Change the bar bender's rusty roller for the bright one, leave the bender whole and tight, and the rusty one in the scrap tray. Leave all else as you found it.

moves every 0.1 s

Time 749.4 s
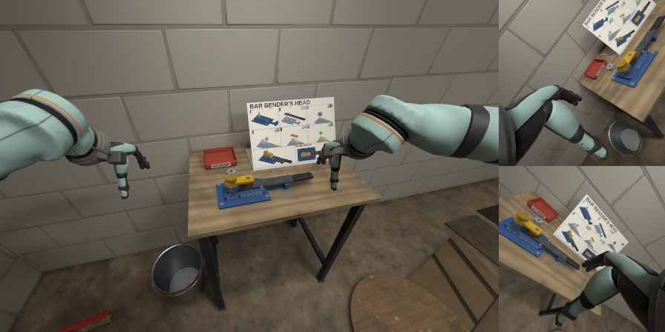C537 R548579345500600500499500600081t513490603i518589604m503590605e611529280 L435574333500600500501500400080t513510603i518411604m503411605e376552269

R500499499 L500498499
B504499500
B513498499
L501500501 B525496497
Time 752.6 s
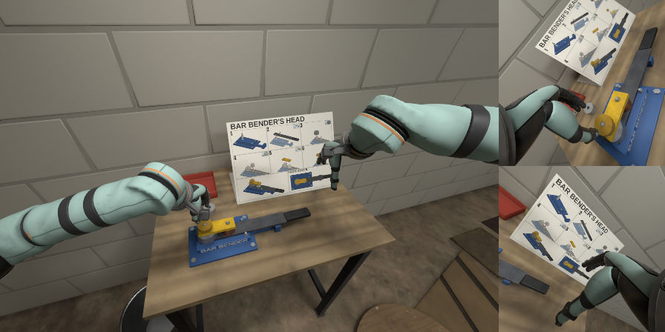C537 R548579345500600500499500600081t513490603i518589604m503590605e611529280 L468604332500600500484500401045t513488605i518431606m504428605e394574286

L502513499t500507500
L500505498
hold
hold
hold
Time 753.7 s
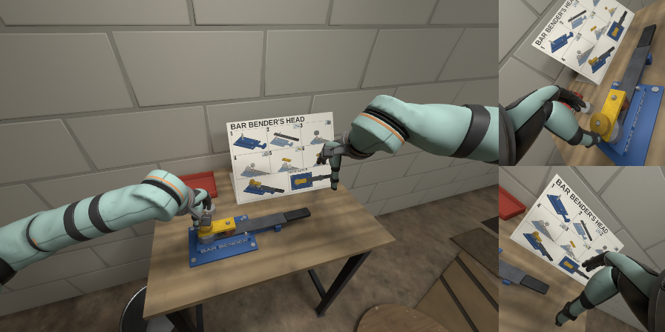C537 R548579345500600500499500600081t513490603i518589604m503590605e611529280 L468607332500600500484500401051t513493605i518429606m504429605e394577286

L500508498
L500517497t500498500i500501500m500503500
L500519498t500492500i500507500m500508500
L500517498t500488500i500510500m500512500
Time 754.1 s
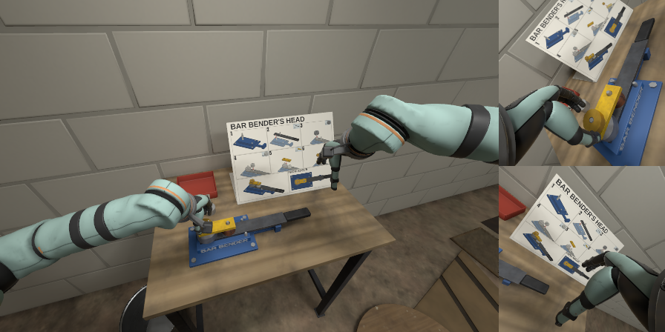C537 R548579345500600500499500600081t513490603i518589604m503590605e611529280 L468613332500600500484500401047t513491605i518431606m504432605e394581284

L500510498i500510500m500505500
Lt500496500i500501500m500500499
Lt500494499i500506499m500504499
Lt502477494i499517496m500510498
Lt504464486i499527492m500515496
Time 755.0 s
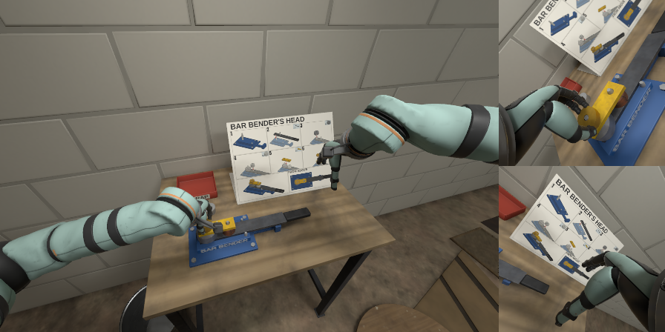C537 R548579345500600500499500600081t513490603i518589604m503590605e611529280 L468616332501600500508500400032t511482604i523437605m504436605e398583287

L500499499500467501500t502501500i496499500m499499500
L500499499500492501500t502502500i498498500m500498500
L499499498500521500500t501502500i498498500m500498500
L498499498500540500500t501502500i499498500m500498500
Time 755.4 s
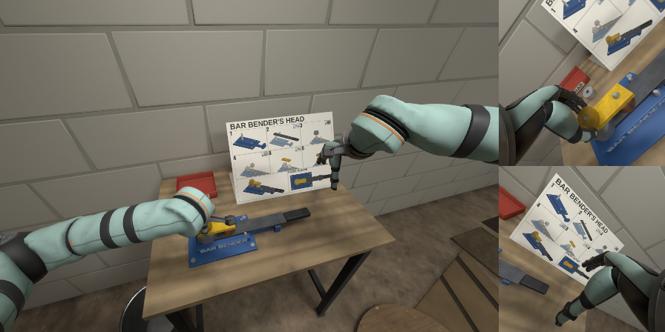C537 R548579345500600500499500600081t513490603i518589604m503590605e611529280 L468616332500600500519500402038t513485605i519434606m503434605e400583288

L498499498500551500500t500506500i499495500m500495500
L500498499500555500500
L500498499500555499500i499498500m501498500
L500498500500555499500i499501500m501501500
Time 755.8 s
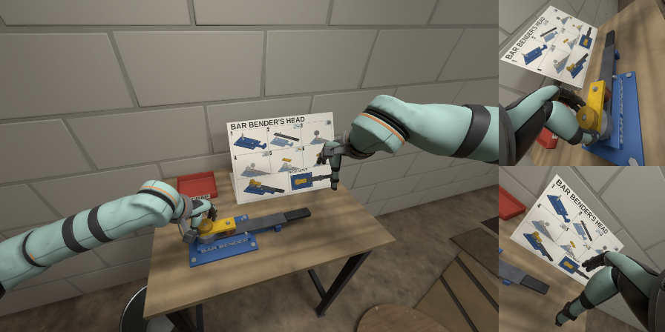C537 R548579345500600500499500600081t513490603i518589604m503590605e611529280 L468616332499600499443498418048t513490605i518429606m503430605e390582279

L500497501501555499500e499498499
L500497501500554499500
L500498500499554499500
L500497499499555499500e525501522
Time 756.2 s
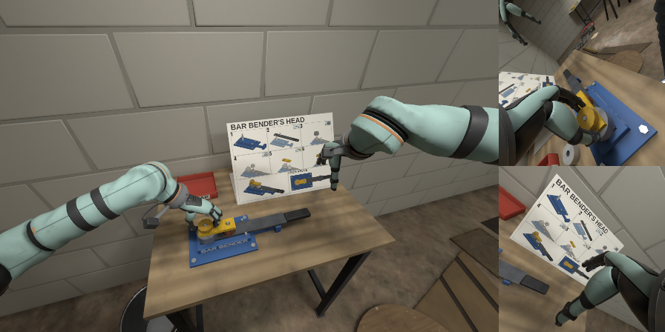C537 R548579345500600500499500600081t513490603i518589604m503590605e611529280 L468617332499600500401499486047t513490605i518431606m504431606e392582282

L501497499500555499500t500497500i500502500m500503500
L501497500500555499500t500495500i500504500m500505500
L501497499500553500500m500505500
L501497499500546500500t500495500i500505500m500505500
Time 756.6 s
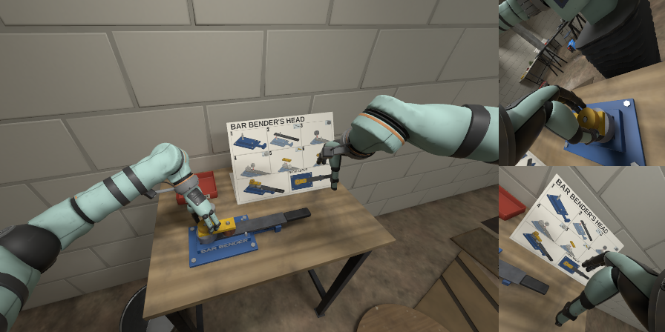C537 R548579345500600500499500600081t513490603i518589604m503590605e611529280 L468616332500600500423500564040t513487605i518434606m504435606e406579293

L501497499500534501500t500499500i500501500m500501500
L500497499500506501500t500489499i500507499m500503499
L500497499500478500500t501473493i500516496m500508497
L500498498500460500500t503460484i499525491m500513495
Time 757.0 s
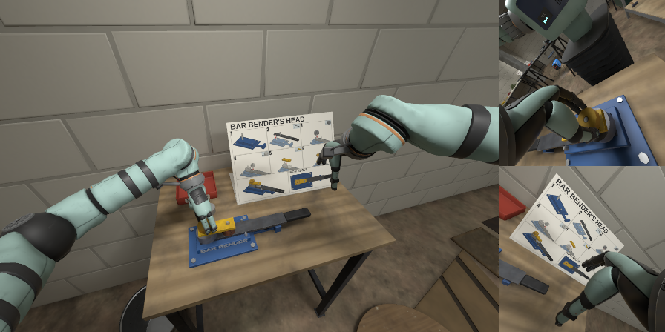C537 R548579344500600500499500600081t513490603i518589604m503590605e611529279 L468616332500600500431500572035t514485605i518438605m503438605e408577294

L500498498500450500500t503463486i499521493m500511496
L500498498501446500500t503466488m501512497
L500498499501446500500t502472491i500518495m501510498e470508474
L500498499500446499500t502478494i500514497m501508498
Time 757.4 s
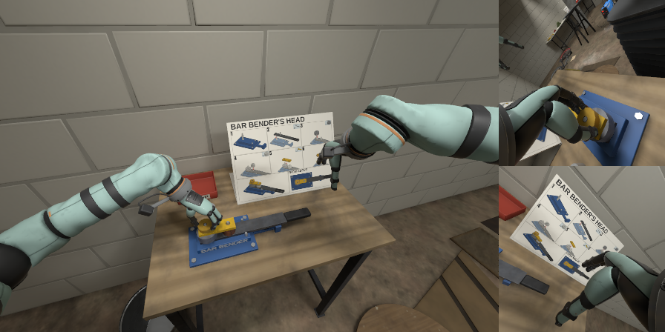C537 R548579345500600500499500600081t513490603i518589604m503590605e611529280 L468616332499600500400499501033t513484605i518438605m503437605e394581284

L500498499500445499500t502484496i499510498m500507498
L499498499501446500500t502488498i499507499m500505499e488499489
L499499498501446500500t502491498i499505499m500504499
L499499498501445499500t502494499i499505499
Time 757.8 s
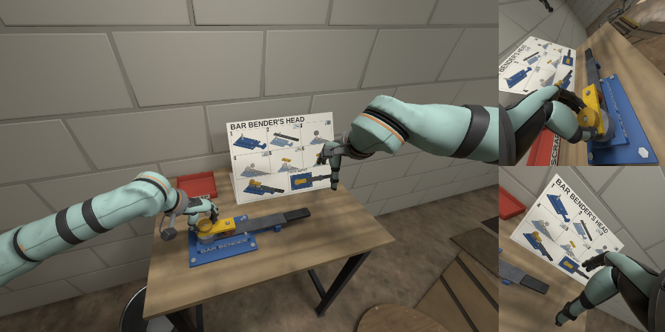C537 R548579345500600500499500600081t513490603i518589604m503590605e611529280 L468616332499600500432499427035t513484604i518437605m503436605e388581279

L499498499501445500500t502493499i499507499m500506499
L499498499500445500500t502488498i499511498m500509498
L499498498500446500500i499510499m500507499
L499498498501454501500t500496500i500503500m500502500
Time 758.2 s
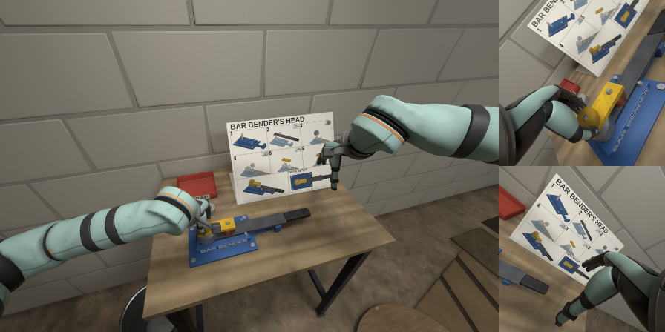C537 R548579345500600500499500600081t513490603i518589604m503590605e611529280 L468616332502600499508499400034t515483604i518436605m503436605e398581287

L499498498501467502500t499501500i500499500m500499500
L499498498500494502500t498502500i500499500m500498500
L499498498500522501500t499502500i500498500m500498500
L498499498500541500500t499503500i500498500m500498500
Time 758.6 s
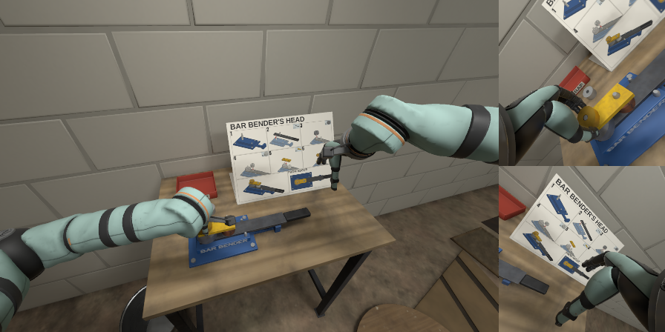C537 R548579345500600500499500600081t513490603i518589604m503590605e611529280 L468616332500600500520500402039t514485605i518433606m503434606e400581289

L499499499500551500500t500504500i500496500m500496500
L500499499500554500500m500496500
L499498500500555500500t500503500m501498500
L499498500500555500500t499502500i500501500m501500500e489497490
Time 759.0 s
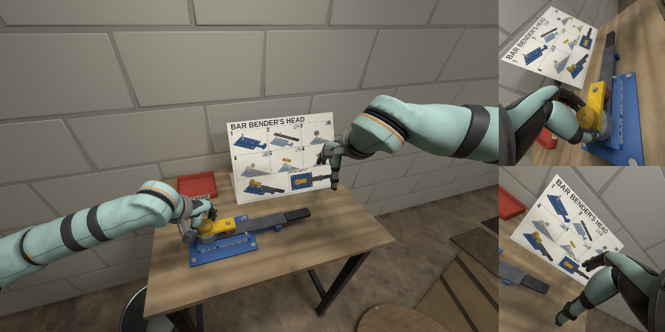C537 R548579345500600500499500600081t513490603i518589604m503590605e611529280 L468616332499600499443499418047t514489605i518429606m503430606e389581280

L500498500500554499500m500501500
L500498500500554499500
L500498500500555499500e518503516
L500498500499555499500
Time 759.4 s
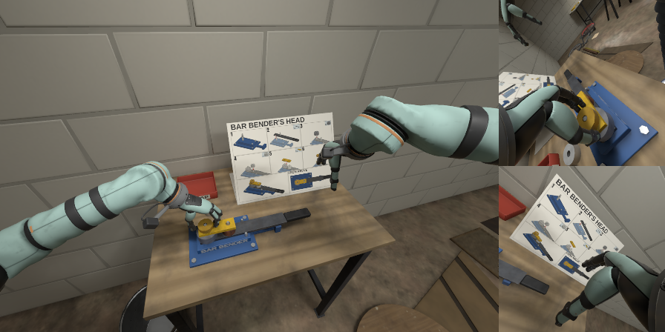C537 R548579345500600500499500600081t513490603i518589604m503590605e611529280 L468616332499600501401499486047t513490605i518431606m503431606e392581282

L501498499499555500500t499497500i500502500m500503500
L501498499500555500500t499495500i500504500m500506500
L501498499500554500500i500505500
L501497499500546501500t500496500i500505500m500506500
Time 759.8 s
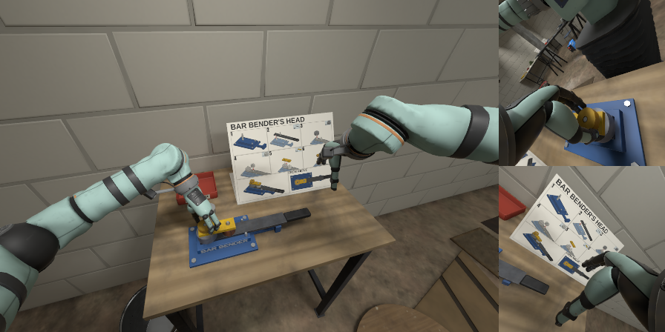C537 R548579345500600500499500600081t513490603i518589604m503590605e611529280 L468616332501600501423500564039t513487605i518434606m503435606e406578293

L500497499500536501500i500502499m500501499
L500497499500521501500t501482497i500510498m500505498
Lt502468490i499519495m501510497
L500498498t503464486i499522493m501512496
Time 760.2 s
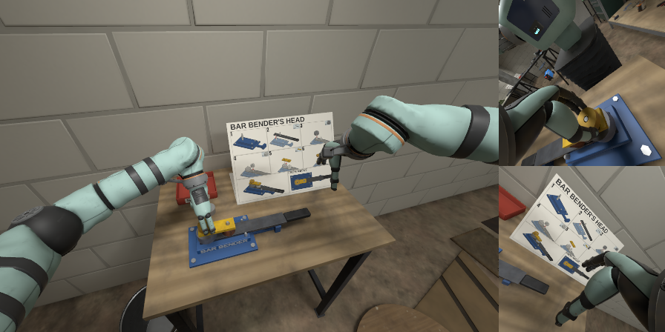C537 R548579345500600500499500600081t513490603i518589604m503590605e611529280 L468616332500600500448500586034t514485605i518437605m503438605e412574297

Lt502466488i499521494
L501498498500498500500t502468489m501512497
L501498498500486500500t501473492i499517496m501510498
L500498498500472500500t500479495i499512498m501507499
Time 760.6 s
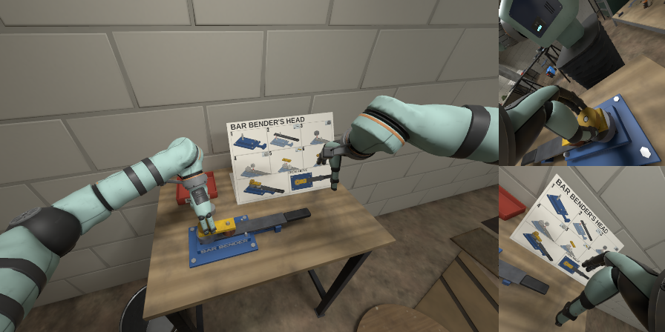C537 R548579345500600500499500600081t513490603i518589604m503590605e611529279 L468616332500600500441499581034t513485605i518438605m503438605e411575296

L500498498500459500500t500484497i499509499m500505499
L500498498500450500500t501488498i499506499m500504499
L500499498500446499500t501491498i499504499m500503499e466513473
L499499499501445499500t502492498i499503499
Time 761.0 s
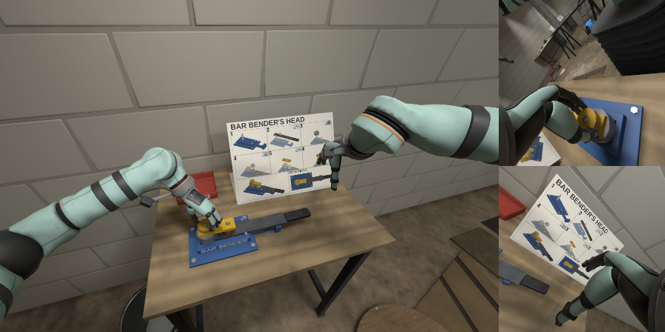C537 R548579345500600500499500600081t513490603i518589604m503590605e611529280 L468616332499600500402499522035t512486605i518438605m503438605e397580287

L499499499501445500500t502493499m500503499
L499499499501446499500t503489499i499506499m500505499e480498482
L499498498501446499500t503482496i499512498m501508498
L499499498500445499500t503473492i499519496m501512497
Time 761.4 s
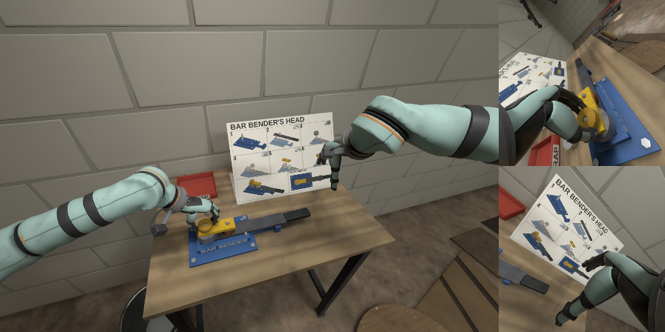C537 R548579345500600500499500600081t513490603i518589604m503590605e611529280 L468616332499600500418499443035t513484604i518436605m503436605e388579279

L500499498500445499500i499519495e508505506
L499498498501445500500t503476493
L499498499501445500500t503479495i499516497m501512497
L499498498500447501500t501485497i499512498m501507498
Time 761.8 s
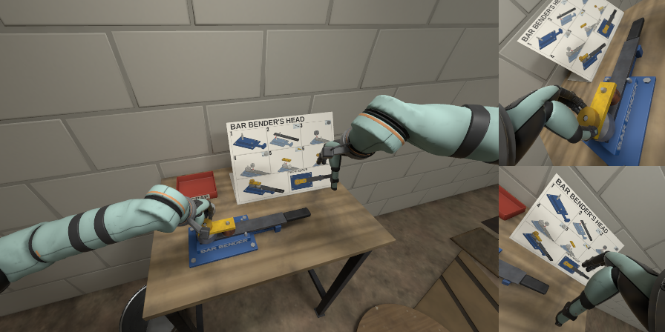C537 R548579345500600500499500600081t513490603i518589604m503590605e611529280 L468616332501600500488500401034t514483604i518436605m503437606e394580284

L499498498500454501500t500495499i499504499m500502499
L500498498501467501500t498500500i499500500m500499500
L499498498501494501500t499501500i500499500m500499500
L499498498500521501500t499501500i500499500m500498500
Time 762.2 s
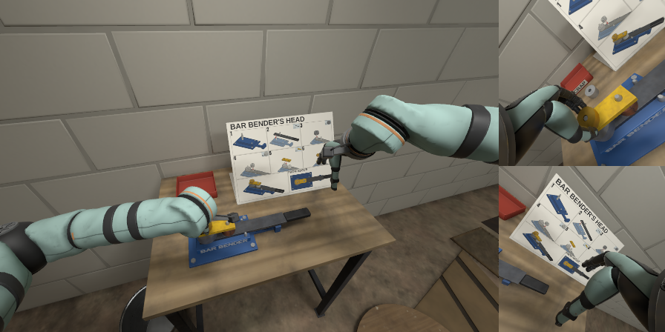C537 R548579345500600500499500600081t513490603i518589604m503590605e611529279 L468616332500600501531500405037t513484605i518434606m503434606e402578291

L498499498499540501500t500502500i500498500m500498500
L498499499499551500500t500506500i500496500m500495500
L499499499500554500500i499496500m500496500
L500499499501555499500m500498500
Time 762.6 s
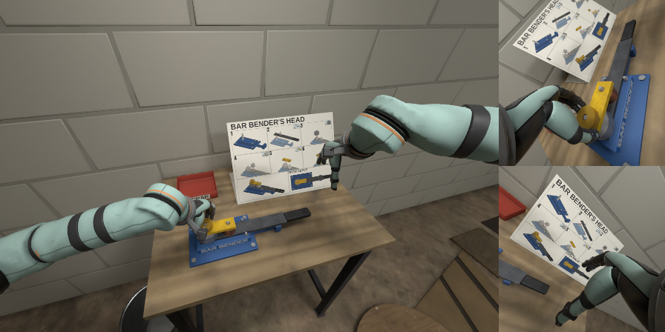C537 R548579345500600500499500600081t513490603i518589604m503590605e611529280 L468616332499600499462499408046t513489605i518430606m503430606e391580282

L500498500500555499500i499501500m501501500
L499498501500555499500i500502500e498498499
L499498501500554499500
L500498500500554499500
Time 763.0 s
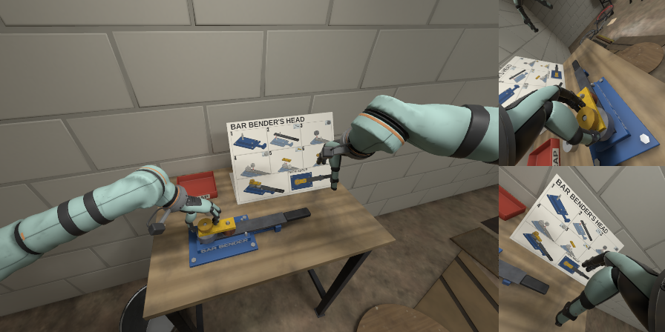C537 R548579345500600500499500600081t513490603i518589604m503590605e611529280 L468616332499600500406499466047t513490605i518431606m504431606e389579280

L500498499499555499500
L501498499499555500500t500497500i500502500m500503500
L501498499500555500500t500495500i500505500m500506500
L501497499500553500500
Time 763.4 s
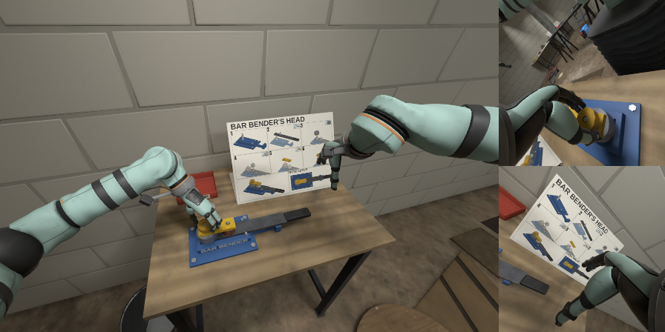C537 R548579345500600500499500600081t513490603i518589604m503590605e611529280 L468616332500600501412500547042t513488605i518433606m504433606e401578290

L501497499499546501500t500496500i500505500m500505500
L501498499500534501500t500494499i500505499m500503499
L500498499500506501500t501477495i500514497m500507498
L500498498500479501500t502463487i499523493m500512496
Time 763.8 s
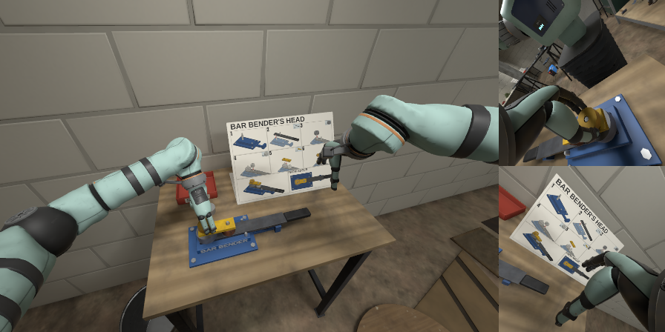C537 R548579344500600500499500600081t513490603i518589604m503590605e611529279 L468616332500600500440500580035t514486604i518438605m504438605e410574296

L499498498500460500500t503461485i499524492m500512496
L500498498500450500500t503463486m500513496e468514476
L500498498500446500500t503469489i499519494m500512496
L500498499500446500500t503475493i499515496m500509498
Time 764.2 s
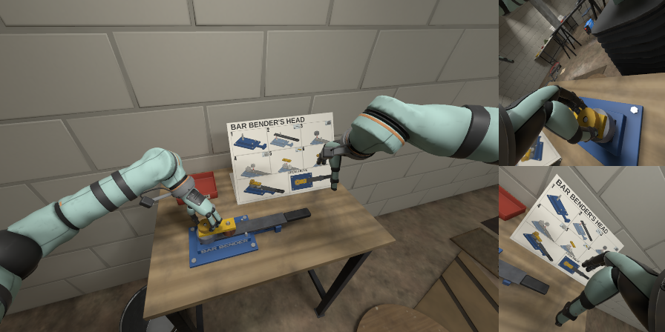C537 R548579345500600500499500600081t513490603i518589604m503590605e612529280 L468616332499600500405499532033t513484604i518439605m503438605e397579287

L500498499501446499500t502482496i499511498m501507499
L499499499501446499500t502487498i499508499m501505499e479498482
L499499498500446499500t501490498i499506499m500504499
L499499498500445500500t502493499i499505499m500504499
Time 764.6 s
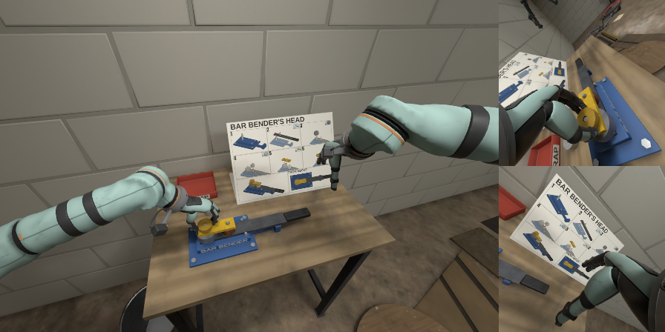C537 R548579345500600500499500600081t513490603i518589604m503590605e611529280 L468616332500600500418500443035t512485604i518437606m503437606e388577279

L499499498500445500500t502495499i499504499m500504499
L499499498501445500500t502493499i500507499m500506498e517507514
L499499499501445500500t502488498i500512498m500509498
L499499499500446501500t501488498i500511498m500508498
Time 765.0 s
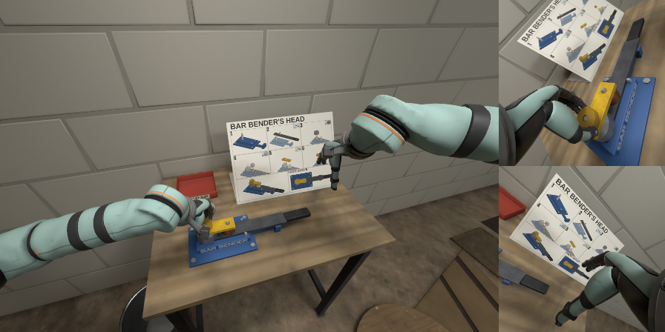C537 R548579345500600500499500600081t513490603i518589604m503590605e611529280 L468615332501600500488500401035t514484604i518436605m503436605e394579284

L499498498500454501500t500496500i499503500m500502500
L499498498501467502500t499501500i499499500m500499500
L499498498501495502500t499502500i499498500m500498500
L499498498500522501500t499502500i500498500m500498500
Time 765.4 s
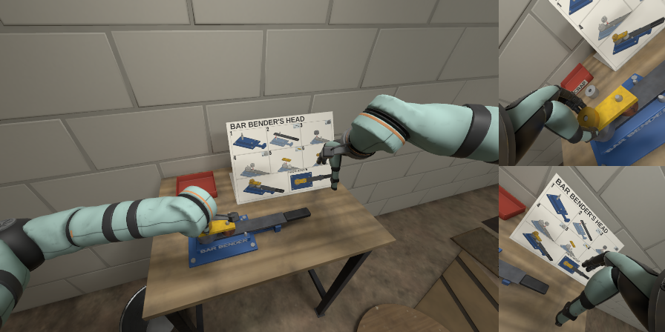C537 R548579344500600500499500600081t513490603i518589604m503590605e611529279 L468615332500600501530500405038t514485604i518434606m503434606e402577291

L498499498499540501500t499503500i500498500m500497500
L498500498500550501500t500504500i500496500m500496500
L499499499500554500500t500504500
L499499500500555500500
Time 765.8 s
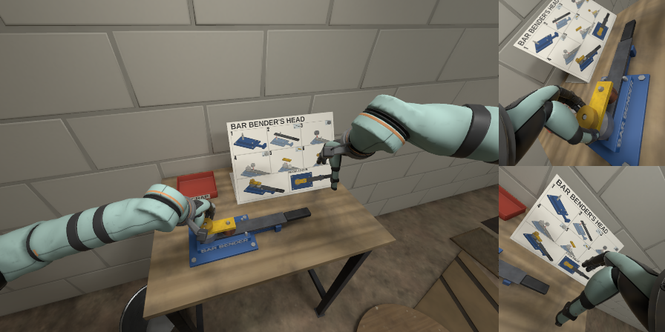C537 R548579345500600500499500600081t513490603i518589604m503590605e611529280 L468616332499600499462499408046t514489604i518430606m503430606e391579282

L499498500500555499500i500501500
L500498500500554499500t499501500m500501500
L499498500500554499500e509503507
L500498500499555499500
